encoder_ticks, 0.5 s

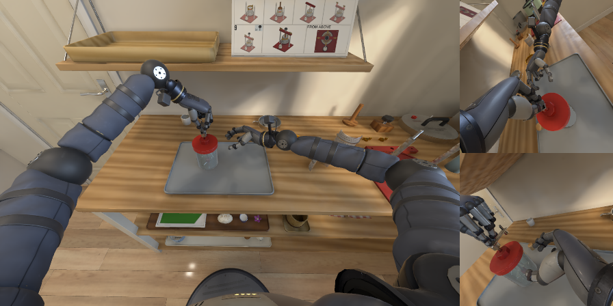R joints 64 52 -80 98 -96 14 -120, 599 -82 126, 0 89 -46, 100 0 0, 50, tips 15 14 124, 24 80 125, 6 79 125, -10 40 66, -21 39 60. L joints 79 19 -59 70 92 -82 -37, 602 21 202, 0 0 -100, -10 99 0, 0, tips 15 -43 124, 24 -50 126, 6 -51 125, -10 -40 65, -21 -39 59. Torso joints 703. Camera 129 -12 555, 68 -10 -72, -15 -99 0
2776,2635,1141,3168,961,2206,688,50,15,14,124,24,80,125,6,79,125,-10,40,66,-21,39,60,2943,2264,1378,2845,3097,1116,1623,0,15,-43,124,24,-50,126,6,-51,125,-10,-40,65,-21,-39,59,703

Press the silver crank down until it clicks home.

2776,2630,1140,3158,980,2207,669,50,15,14,124,24,80,125,6,79,125,-10,40,66,-21,39,60,2922,2262,1374,2837,3088,1131,1607,0,19,-74,108,19,-34,117,4,-36,116,-10,-40,59,-20,-40,54,703
